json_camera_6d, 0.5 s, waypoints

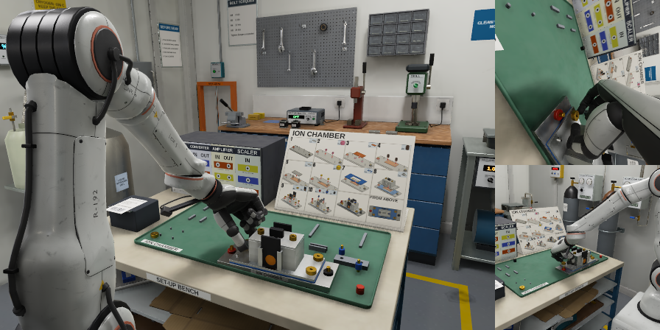R 15 215 927, 53 85 4, 28 -22 94, 11, tips 25 44 155, 25 92 157, 9 62 105, -14 57 94, -30 56 85. Base. Camera 491, -3 -96 -27
{"arm": {"position": [0.015, 0.215, 0.927], "rotation": [-0.799, 0.489, 0.349, 0.277, -0.215, 0.936], "gripper": 0.011, "thumb": [0.025, 0.044, 0.155], "index": [0.025, 0.092, 0.157], "middle": [0.009, 0.062, 0.105], "ring": [-0.014, 0.057, 0.094], "little": [-0.030, 0.056, 0.085]}, "base": [0.000, 0.000, 0.000]}

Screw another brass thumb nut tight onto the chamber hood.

{"arm": {"position": [0.009, 0.217, 0.937], "rotation": [-0.822, 0.543, 0.175, 0.060, -0.223, 0.973], "gripper": 0.010, "thumb": [0.024, 0.044, 0.155], "index": [0.025, 0.088, 0.156], "middle": [0.009, 0.062, 0.104], "ring": [-0.014, 0.057, 0.094], "little": [-0.030, 0.056, 0.085]}, "base": [0.000, 0.000, 0.000]}
